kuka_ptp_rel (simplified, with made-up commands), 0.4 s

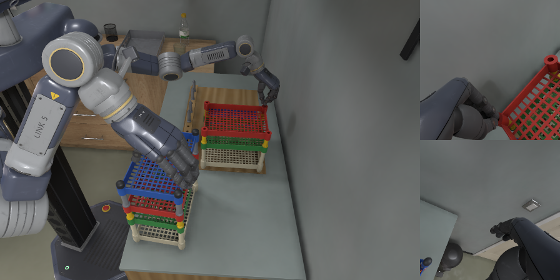R joints 29 102 -37 71 56 -113 27, 560 -208 525, 0 0 -100, 100 0 0, 96, tips 15 -12 123, 21 106 124, 4 106 125, -13 107 122, -28 104 102. L joints 36 75 -33 39 44 -73 -15, 695 429 253, 0 -1 -100, -100 1 0, 0, tips 13 -40 124, 21 -48 125, 4 -50 126, -12 -51 121, -28 -53 109. Torso joints 643. Base. Camera 733 -520 945, -19 68 -71, 95 30 4

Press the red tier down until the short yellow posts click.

R: PTP_REL {A1 -0.26, A2 0.05, A3 -0.23, A4 -0.45, A5 -0.13, A6 0.24, A7 -0.12}
L: PTP_REL {A1 -0.21, A2 -2.41, A3 0.00, A4 -0.85, A5 -0.53, A6 2.72, A7 -1.05}
L: SET_thumb({thumb_x 0.1, thumb_y -4.2, thumb_z -2.0})
L: SET_index({index_x 0.6, index_y 3.3, index_z -1.1})
L: SET_middle({middle_x -0.1, middle_y 1.3, middle_z -0.7})
L: SET_ring({ring_x 0.0, ring_y 2.0, ring_z 0.0})
L: SET_little({little_x 0.0, little_y 2.0, little_z 0.0})
